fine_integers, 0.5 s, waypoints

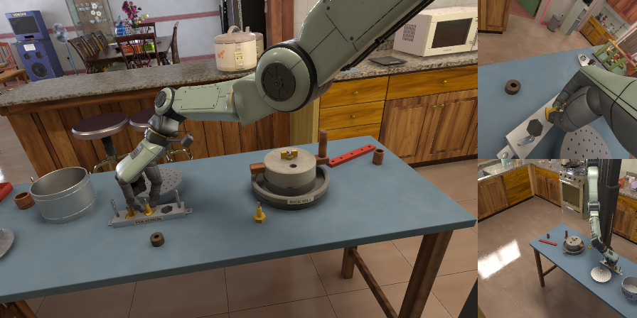R 283 621 43, -3 2 -100, -64 76 3, 0, tips 19 43 148, 22 69 150, 8 54 76, -14 52 68. Camera -235 251 479, 85 19 -49, 17 -98 -9
28269,62066,4321,10700,-29332,-372,0,1950,4261,14800,2158,6911,14969,850,5402,7606,-1352,5193,6767

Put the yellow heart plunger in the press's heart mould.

28263,62042,4101,10695,-29338,-371,0,2050,4559,14700,2259,6605,14866,846,5315,7661,-1351,5201,6770
